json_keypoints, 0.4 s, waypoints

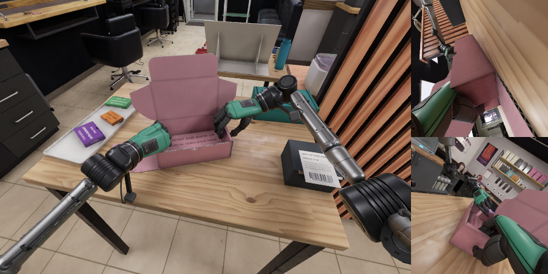R 567 -121 44, -2 39 -92, -7 92 39, 14, tips 15 32 123, 21 61 124, 3 63 124, -12 64 121, -28 65 110. L 591 87 51, 94 11 -33, -14 99 -8, 0, tips 14 -42 123, 16 -53 125, 6 -45 63, -10 -43 56, -22 -42 51. Base. Head -6 34. Camera 161 -10 434, 72 -9 -69, -10 -99 2
{"right": {"points": [570.3, -168.4, 154.7, 568.5, -137.3, 37.5, 566.3, -105.7, 51.0], "thumb": [14.8, 32.4, 122.8], "index": [21.3, 61.1, 123.9], "middle": [3.5, 62.6, 124.4], "ring": [-12.5, 64.0, 120.9], "little": [-27.7, 65.1, 109.6]}, "left": {"points": [478.4, 73.8, 90.3, 589.6, 97.0, 50.4, 592.5, 77.3, 51.9], "thumb": [13.7, -41.9, 123.2], "index": [16.5, -52.9, 125.1], "middle": [6.1, -44.8, 63.1], "ring": [-10.2, -43.3, 55.8], "little": [-21.9, -41.5, 51.2]}, "base": [0.0, 0.0, 0.000], "head": [-0.106, 0.593]}

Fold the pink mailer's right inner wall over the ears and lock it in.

{"right": {"points": [572.4, -167.2, 153.2, 570.4, -136.9, 35.8, 568.1, -104.6, 49.5], "thumb": [15.0, 29.6, 124.2], "index": [21.2, 58.0, 125.7], "middle": [3.8, 58.6, 125.7], "ring": [-12.5, 59.9, 121.2], "little": [-27.7, 59.1, 109.6]}, "left": {"points": [480.8, 75.7, 70.8, 593.0, 100.3, 34.7, 596.0, 80.6, 36.0], "thumb": [19.5, -72.5, 106.9], "index": [23.6, -21.2, 107.0], "middle": [6.1, -44.8, 62.9], "ring": [-10.3, -43.6, 55.5], "little": [-21.2, -40.7, 52.1]}}
